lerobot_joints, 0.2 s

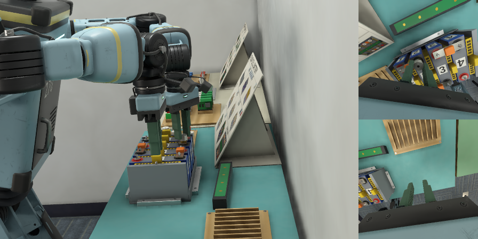R joints 124 70 -110 124 93 -85 -121, 376 -330 208, 0 -2 -100, -10 -99 2, 24. L joints 103 13 -98 95 -93 81 -142, 431 3 134, 0 0 -100, -70 -72 0, 23. Torso joints 484. Base. Camera 440 -1474 572, -1 97 -26, 100 -1 -9
{"right_j1.pos": 124.3, "right_j2.pos": 69.7, "right_j3.pos": -109.9, "right_j4.pos": 124.5, "right_j5.pos": 93.5, "right_j6.pos": -85.4, "right_j7.pos": -120.7, "right_grip.pos": 22, "left_j1.pos": 103.3, "left_j2.pos": 13.3, "left_j3.pos": -98.4, "left_j4.pos": 95.4, "left_j5.pos": -92.8, "left_j6.pos": 81.4, "left_j7.pos": -141.7, "left_grip.pos": 21, "t1.pos": 484.2, "forward.pos": 0.0, "left.pos": 0.0, "turn_left.pos": 0.0}

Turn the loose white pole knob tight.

{"right_j1.pos": 124.3, "right_j2.pos": 69.8, "right_j3.pos": -109.9, "right_j4.pos": 124.5, "right_j5.pos": 93.5, "right_j6.pos": -85.4, "right_j7.pos": -120.7, "right_grip.pos": 22, "left_j1.pos": 103.4, "left_j2.pos": 13.3, "left_j3.pos": -98.5, "left_j4.pos": 95.4, "left_j5.pos": -92.8, "left_j6.pos": 81.3, "left_j7.pos": -160.2, "left_grip.pos": 17, "t1.pos": 484.2, "forward.pos": 0.0, "left.pos": 0.0, "turn_left.pos": 0.0}
